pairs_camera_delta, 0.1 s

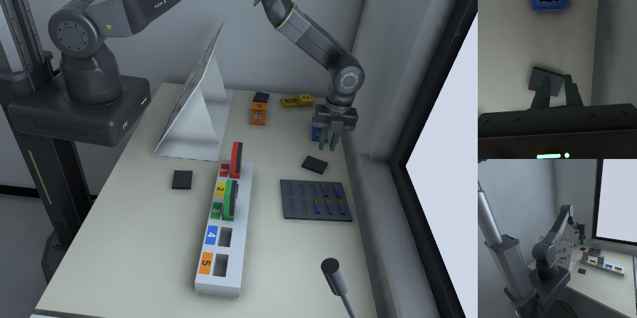R 252 -39 1027, -5 76 64, 99 11 -4, 20. Base. Camera 675, 5 -77 -64

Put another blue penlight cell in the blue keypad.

position x=-7 y=+34 z=-42 rotation rx=-0.4 ry=-1.2 rz=-0.9
